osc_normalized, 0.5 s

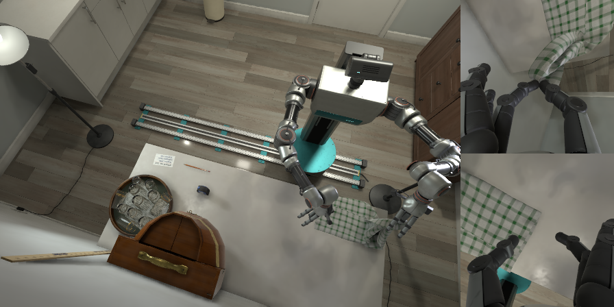R 718 13 902, 23 17 -96, 51 -86 -3, 58, tips 0 -39 145, 23 99 133, 0 37 147, -23 102 129. L 690 281 1141, 42 0 -91, -82 43 -38, 0, tips 0 12 146, 23 -78 145, 0 -4 148, -23 -78 145. Base. Camera 1069 -325 2272, -37 -15 -92, -31 95 -3

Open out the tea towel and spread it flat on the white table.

[0.036, 0.241, -0.201, 0.022, -0.095, 0.367, 0.08, 0.000, 0.000, 0.000, 0.000, 0.000, 0.000, 0.000, 0.000, 0.000, 0.000, 0.000, 0.000, 0.000, 0.000, 0.000, 0.000, 0.000, 0.000, 1.00, 0.000, 0.000, 0.000, 0.000, 0.000, 0.000, 0.000, 0.000, 0.000, 0.000, 0.000, 0.000, 0.000, 0.000, 0.000]
